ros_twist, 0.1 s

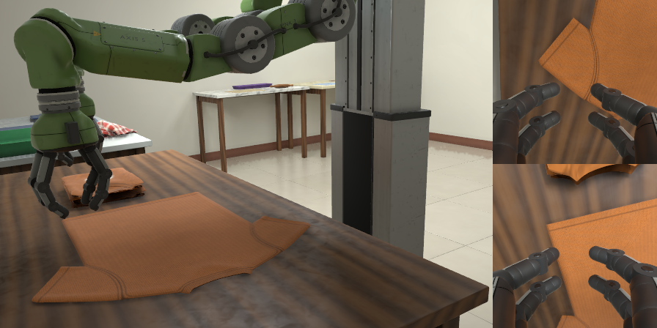R 616 -110 939, 0 0 -100, -100 3 0, 31, tips 18 -24 147, 18 23 147, -18 23 147, -18 -24 147. L 627 245 935, -1 0 -100, -94 -33 1, 32, tips 18 24 147, 18 -24 147, -18 -24 147, -18 24 147. Base. Camera 592 994 1156, -32 -92 -24, -94 34 -5

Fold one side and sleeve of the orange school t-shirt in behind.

right_twist: {linear: {x: 0.058, y: -0.007, z: -0.011}, angular: {x: 0.02, y: 0.00, z: 0.35}}
right_gripper: {position: 0.032}
right_thumb: {thumb_x: 0.000, thumb_y: 0.000, thumb_z: 0.000}
right_index: {index_x: 0.000, index_y: 0.000, index_z: 0.000}
right_middle: {middle_x: 0.000, middle_y: 0.000, middle_z: 0.000}
right_ring: {ring_x: 0.000, ring_y: 0.000, ring_z: 0.000}
left_twist: {linear: {x: 0.088, y: -0.022, z: -0.003}, angular: {x: 0.00, y: -0.01, z: -0.27}}
left_gripper: {position: 0.032}
left_thumb: {thumb_x: 0.000, thumb_y: 0.000, thumb_z: 0.000}
left_index: {index_x: 0.000, index_y: 0.000, index_z: 0.000}
left_middle: {middle_x: 0.000, middle_y: 0.000, middle_z: 0.000}
left_ring: {ring_x: 0.000, ring_y: 0.000, ring_z: 0.000}
cmd_vel: {linear: {x: 0.000, y: 0.000}, angular: {z: 0.00}}
